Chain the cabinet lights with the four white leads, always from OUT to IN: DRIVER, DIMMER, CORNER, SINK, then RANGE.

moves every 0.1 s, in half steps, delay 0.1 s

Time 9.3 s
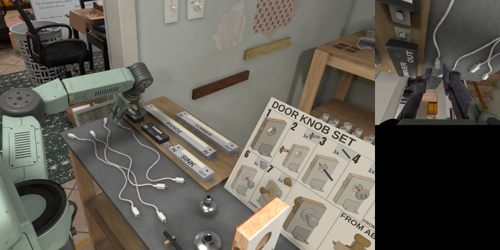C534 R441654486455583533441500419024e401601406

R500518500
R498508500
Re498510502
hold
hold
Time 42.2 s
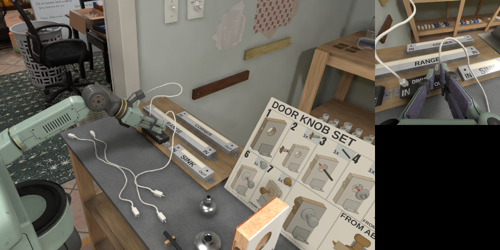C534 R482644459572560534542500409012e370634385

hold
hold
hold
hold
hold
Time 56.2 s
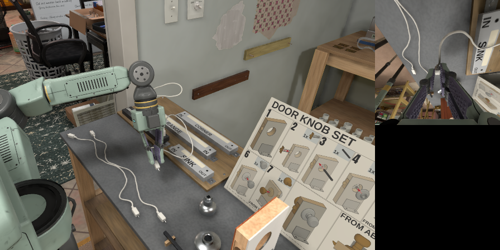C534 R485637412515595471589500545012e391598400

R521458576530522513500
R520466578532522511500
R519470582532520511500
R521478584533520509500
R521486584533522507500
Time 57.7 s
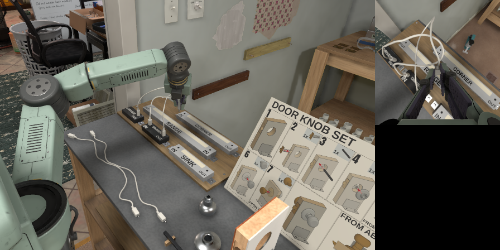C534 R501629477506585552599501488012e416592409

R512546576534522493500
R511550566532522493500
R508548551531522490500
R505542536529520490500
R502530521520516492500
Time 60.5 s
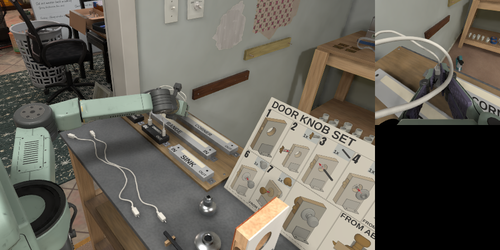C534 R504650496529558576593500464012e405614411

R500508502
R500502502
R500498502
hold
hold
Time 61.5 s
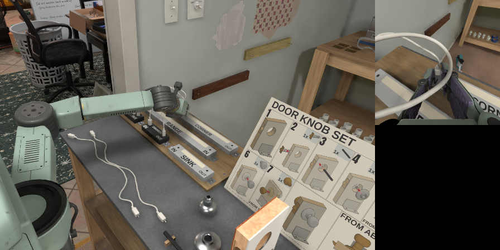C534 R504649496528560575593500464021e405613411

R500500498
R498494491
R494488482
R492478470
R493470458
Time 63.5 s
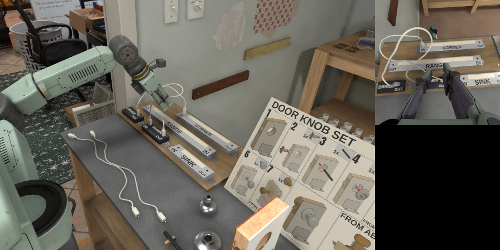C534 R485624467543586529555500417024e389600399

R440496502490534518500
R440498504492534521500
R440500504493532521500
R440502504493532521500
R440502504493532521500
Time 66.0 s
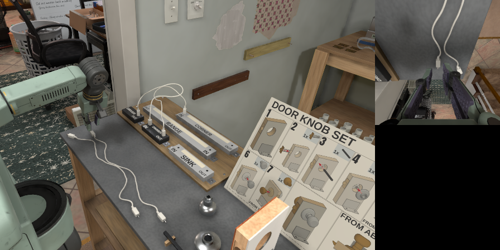C534 R421649468478593528422500438024e373602386

R500504498502506500500
hold
hold
hold
R502516502510498508500
R503530503523496517500
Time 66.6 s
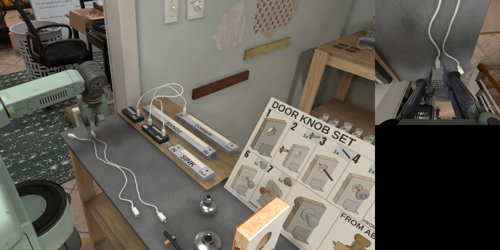C534 R421650467478592532418500442024e371603384

R506536499528494522500
R505530497524494520500
R502522498516498512500
R500514500
hold
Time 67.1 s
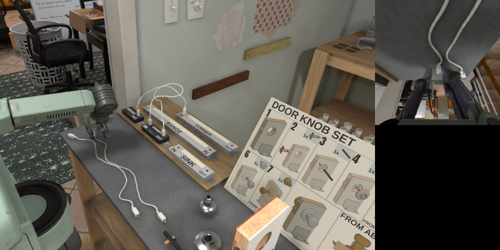C534 R422658467463580548421500439024e372603385

R500502500
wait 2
R498500498500500500495
R497500497
R497500497
R498502498
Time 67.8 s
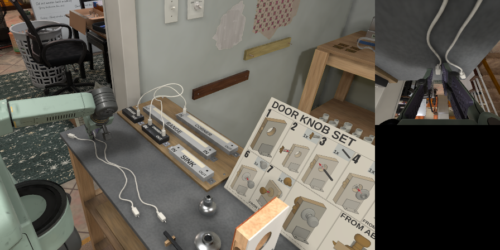C534 R421658467463579548421500439019e371603384

hold
R500502500498500500481
hold
R500502500500500498500
hold
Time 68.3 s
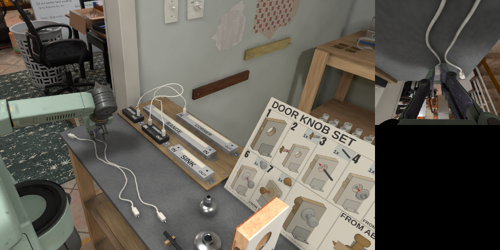C534 R421658467463580548421500439013e371603384

hold
hold
hold
hold
R513488499498498500500
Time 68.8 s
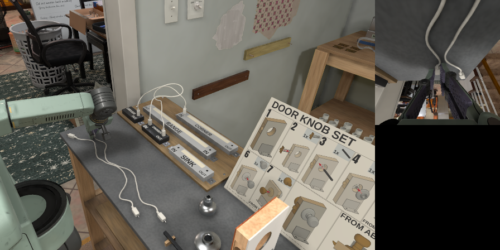C534 R421658467464580548421500439012e371603384

R527470498495494497500
R546448497486488489500e532484531
R560434494479482481500e546482543
R573428493476480479500e557482549
R579434492478480479500e563480548
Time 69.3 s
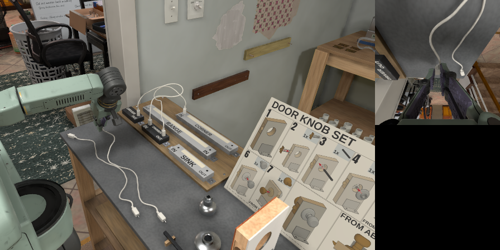C534 R430648466467586537426500433012e377600390

R586438492478478477500
R586446492481478475500e564468534
R590452491481478473500e564462528
R592458491481478473500e562474527
R590466491483480474500
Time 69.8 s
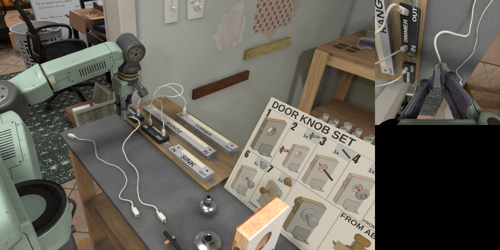C534 R454632463483598512442500418012e394593400

R592474489483480472500
R595480487483480472500
R599486486486478470500
R597492488488478471500
R597496486488478469500
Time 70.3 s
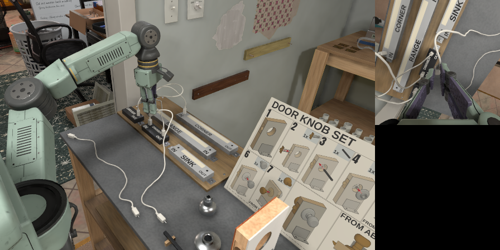C534 R480626460507600497459500409012e408593407

R599500486488480469500
R599504486491478467500
R599510486493478468500
R597512484493478468500
R597516484495478466500
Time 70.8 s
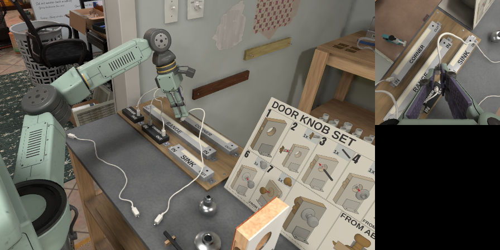C534 R505627456536593492478500403012e414600411

R595522485497478467500
R596528484497480467500
R591534485499480467500
R587542484499478465500
R577546486501478465500
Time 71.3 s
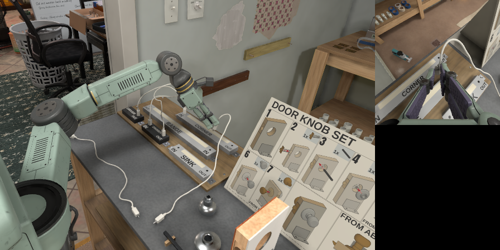C534 R530634452562579498497500400012e416612414

R560546488503480468500
R545540491504482470500
R526528495503486478500
R511516496502492488500
hold
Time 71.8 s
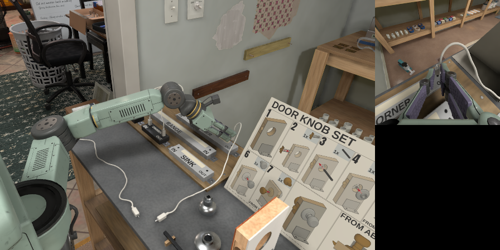C534 R543643449578561510513500401012e412625414

R500502498500500498500
hold
hold
R500508502
R502516502
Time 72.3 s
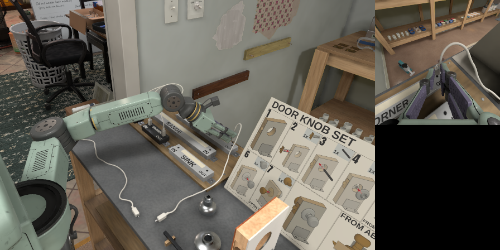C534 R543644449579560510513500401012e411627414

R502520502
R500518500
R500520500
R500524500
R500532500
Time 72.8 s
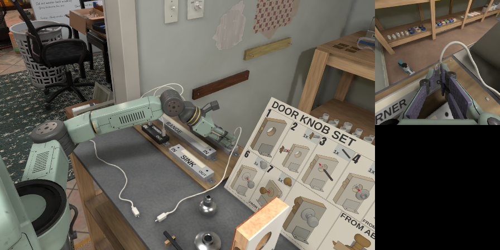C534 R543648449580560510513500401012e411629414

R500536502
R500530500
hold
hold
hold
R500518500
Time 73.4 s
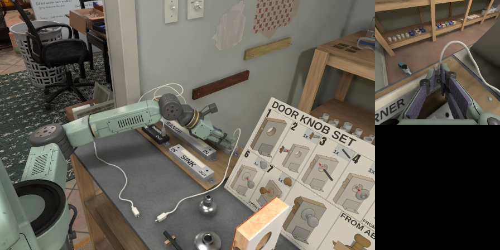C534 R543650449581557511513500401012e410632413

R500506502
R500500500
R500496500
hold
hold
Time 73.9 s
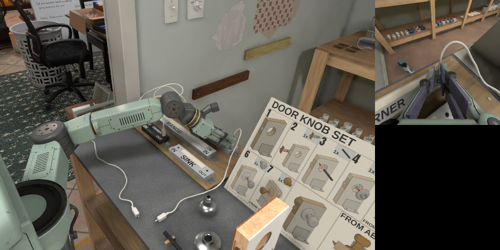C534 R543650449579560510513500401012e411630413

R498496502500500500512
hold
hold
hold
R494498499
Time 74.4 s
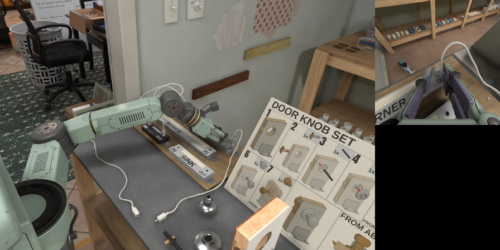C534 R543649450579560510513500401024e411630414

R484488497
R468476489500498502500
R452466475499496506500
R443466461497492516500
R446474446495488525500
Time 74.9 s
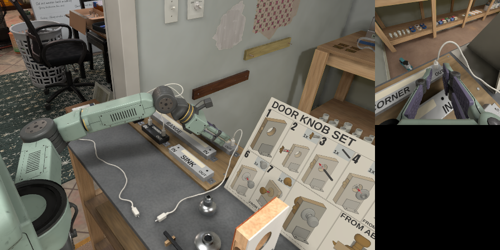C534 R535644446577562512515500401024e405626412

R453484435493486531500
R458490430493484535500
R460494428491484535500
R460496428491484535500
R460496428489484534500
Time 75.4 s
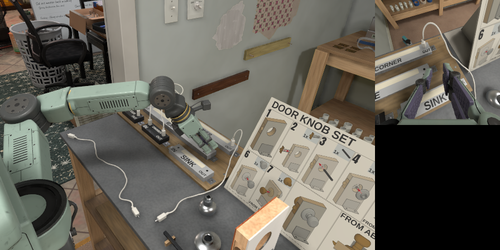C534 R523640429555582517529500404024e401605408

R460496428486484536500
R460498428485482534500e531460498
R460498428485482534500e533482507
R462500429483484533500e538498514
R460500428483484533500e539490510
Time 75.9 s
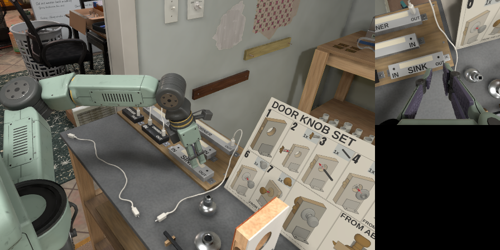C534 R514639412529595514542500409024e406592406

R460504428483484533500e534482505
R460508430481484533500e535494509
R462514430479482532500e536510516
R463518433479482530500e530506513
R462522437478484528500
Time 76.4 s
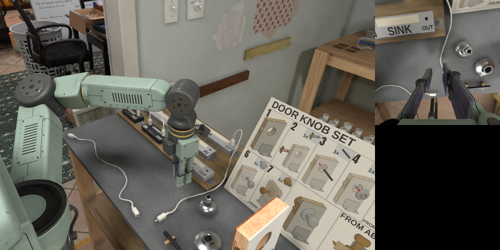C534 R503641394500600500555500417024e415591408

R463528441478484528500
R470530449478484528500
R480530461478484526500
R487524477481486521500
R492516488487492514500
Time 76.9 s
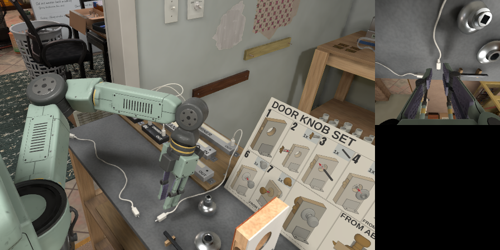C534 R494648380476594478568500427024e420592410

R497508495492496507500
R498502498
hold
hold
hold
R502516500492504510500
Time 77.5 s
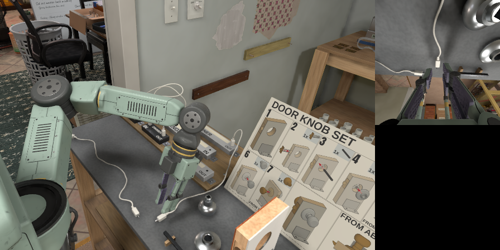C534 R493650378472592472570500429024e422593411

R504530501482508519500
R506536501477510524500
R504532501479508522500
R502524500486506516500
R500514500
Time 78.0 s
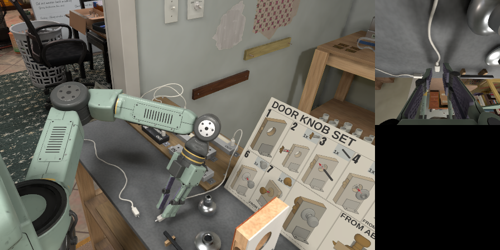C534 R494656379457582462566500425024e432600415

R500504500
hold
hold
R500502500500500500476
hold
hold
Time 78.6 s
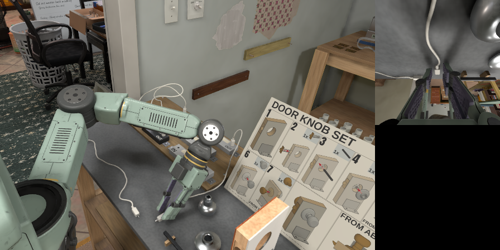C534 R494658379454580461565500424024e433601415

hold
hold
hold
hold
hold
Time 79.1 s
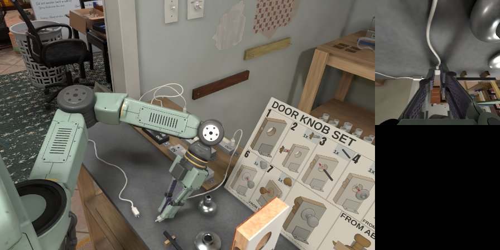C534 R494658379454580461565500424012e433602415

hold
hold
R499492506503500497500
R499480514508500493500
R501466525514500484500
R503456535519500477500
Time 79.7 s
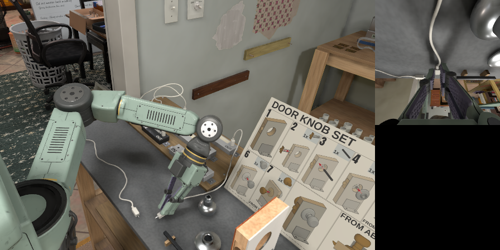C534 R494656380456582462565500424012e432600415

R501454541524500472500
R501456545525500470500
R500462547524500472500
R501466551524500472500
R501472551524500472500
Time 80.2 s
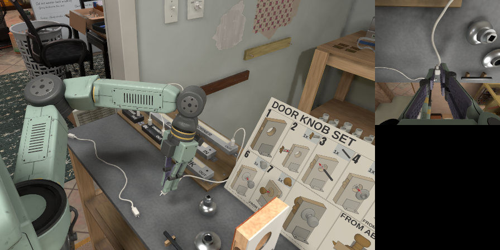C534 R495645391478596481565500424012e419592410

R502476556525500470500
R502482558525500470500
R502488558525500470500
R504492558524500472500
R504496560527500471500
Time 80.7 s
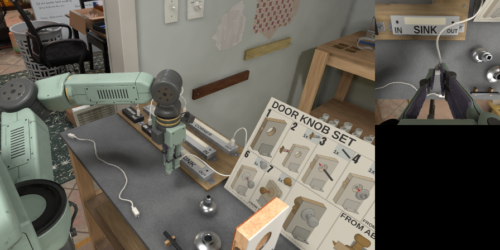C534 R495639407506600505565500424012e404593405

R502500560527500471500
R502502558525500470500
R502504560525500470500
R504506560525500470500
R502506560525500470500
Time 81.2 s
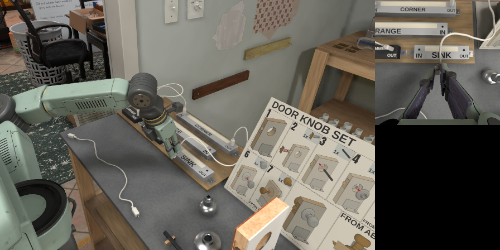C534 R496639421529593524565500424012e390602401

R502508558524500472500
R502510558527500471500
R503512554527500471500
R501514543524500472500
R501514533522500474500
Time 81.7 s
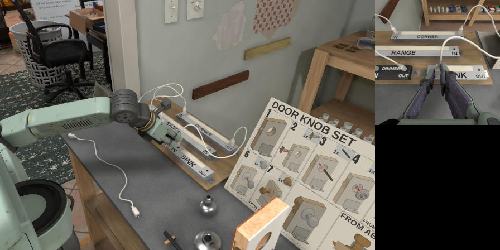C534 R497642437553572545565501424012e379619396

R502508519514500481500
R500504510508500490500
hold
R500502500502498498500
hold
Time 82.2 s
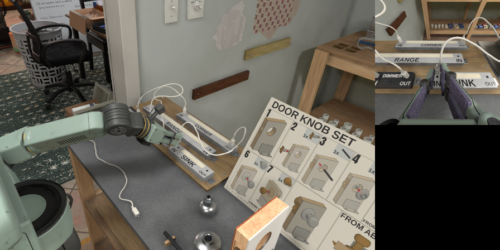C534 R497643441561560552565500424012e375630391

R500500500500500500500
hold
hold
R500510500
R500518500
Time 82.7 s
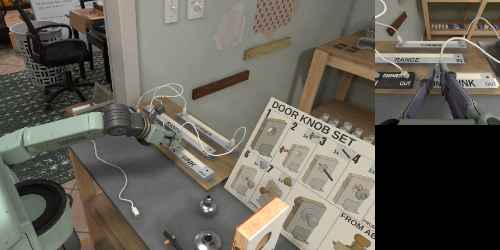C534 R497643441561560552565500424012e375631391

R500522500
R498518500
R498522500
R500526500
R500532500
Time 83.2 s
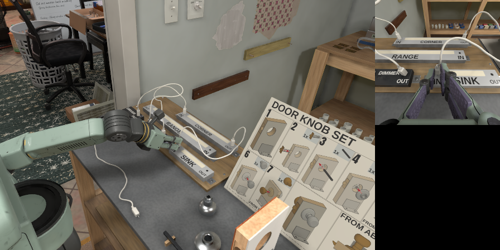C534 R497648441561560552565501424012e374634390

R500536502
R500530502
hold
hold
R502518502
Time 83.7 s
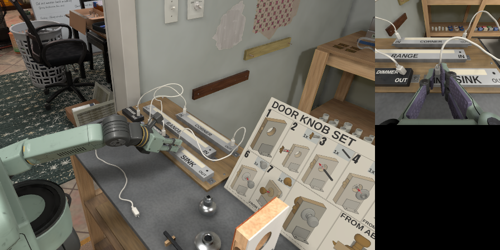C534 R497650441563557553565501424012e373638389

R502508502
R500502502
R500498502
hold
hold
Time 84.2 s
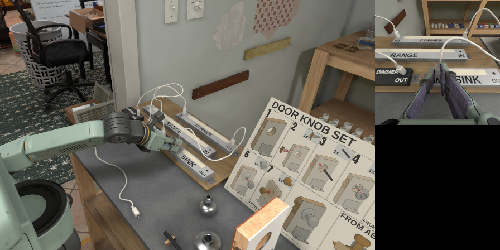C534 R497650441561560552565500424012e374636390

R498498500500500500512
hold
hold
hold
hold
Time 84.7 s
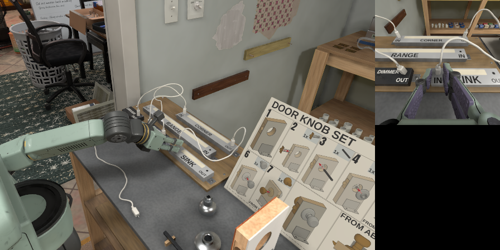C534 R497649441561560552565500424024e374635390

R497496495
R490490490
R481482482498496502500
R475474474495492505500
R474472468489484512500
R477476464484476517500
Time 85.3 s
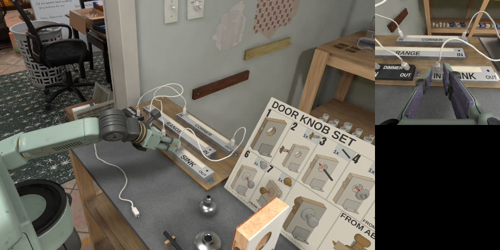C534 R493646438558562552567500426024e372632388

R482480461480472518500
R484484458478470518500
R485488456478470518500
R487492456476472515500
R487496454474472515500
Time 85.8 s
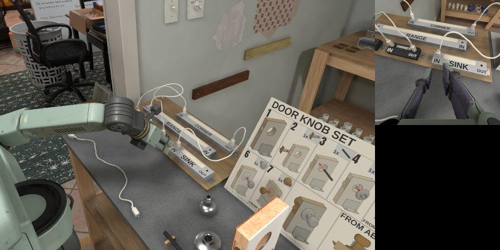C534 R488641427535578552583500444024e378613394

R487496454475472513500
R487496456475472513500
R487498456475472511500
R487498456474472509500
R485498456474470509500
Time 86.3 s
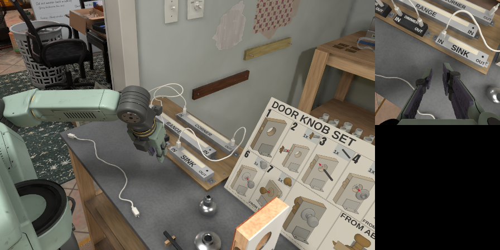C534 R485640417516590541593500464024e387600398

R485498456472472506500
R485500456472472504500
R484502458472472504500
R484502458473472502500
R484504458471472500500
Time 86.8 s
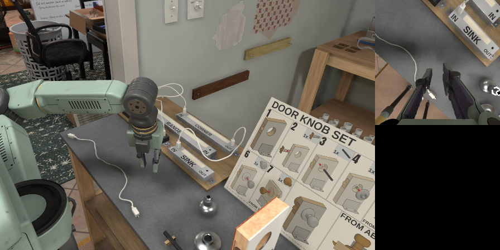C534 R480639404501598518600500492024e391595399

R482506457471472500500
R482510459472472498500
R482514459474472497500
R482518459473472494500
R484522462473472494500
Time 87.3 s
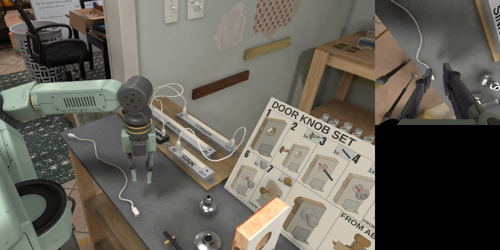C534 R476641394501600496599500515024e386597396

R485526466473472492500
R484528468473472490500
R487524477475472491500
R491520486479476492500
R494514491485484493500
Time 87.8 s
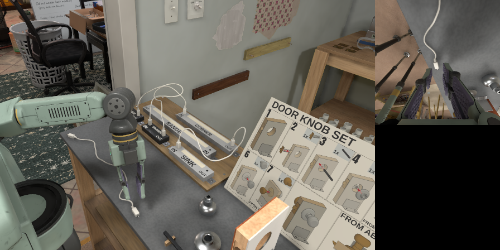C534 R472648384513595472591500542024e376607390

R497508495491490494500
hold
R500502500
hold
hold
R500514500489496494500
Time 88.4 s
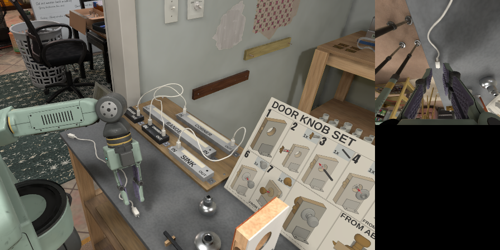C534 R471650383520592466587500550024e372612387

R500530502476492487500
R497536503471492484500
R498530502475492482500
R500522500484494488500
R500514500
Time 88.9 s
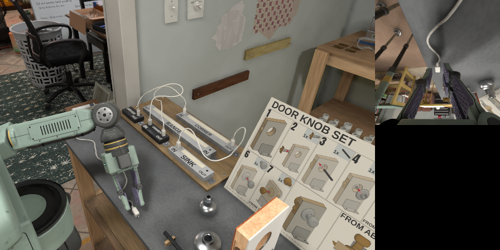C534 R471656383530583453584500554024e368625384

hold
hold
hold
R500502500500500500476
hold
hold
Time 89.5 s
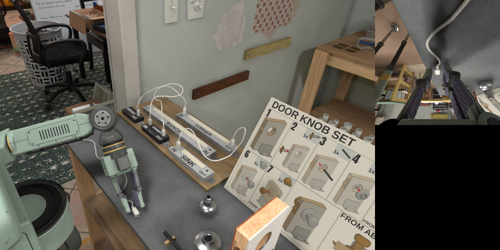C534 R471658383534580450583499555024e367627383

hold
hold
hold
R500500500
hold
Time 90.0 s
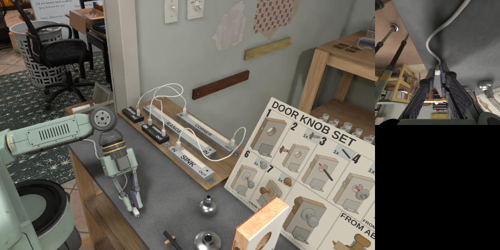C534 R471658383534580450583499555012e367628383

hold
hold
R502492500502502502500
R508482502507504506500e514484519
R515468505516510510500
R523458507524516513500
